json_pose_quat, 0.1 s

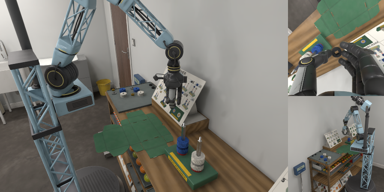R 496 -429 263, 0 1 -100, 76 65 0, 28, tips 0 -24 175, 30 19 177, 0 27 179, -30 20 177. Base. Camera -86 -1053 740, 48 75 -45, 83 -56 -5
{"arm": {"position": [0.496, -0.429, 0.263], "rotation": [0.003, -0.416, -0.910, -0.003], "gripper": 0.028, "thumb": [0.000, -0.024, 0.175], "index": [0.030, 0.019, 0.177], "middle": [0.000, 0.027, 0.179], "ring": [-0.030, 0.020, 0.177]}, "base": [0.000, 0.000, 0.000]}

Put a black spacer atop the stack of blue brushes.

{"arm": {"position": [0.477, -0.483, 0.269], "rotation": [0.003, -0.396, -0.918, 0.003], "gripper": 0.013, "thumb": [0.000, -0.017, 0.173], "index": [0.030, 0.020, 0.177], "middle": [0.000, 0.017, 0.176]}}
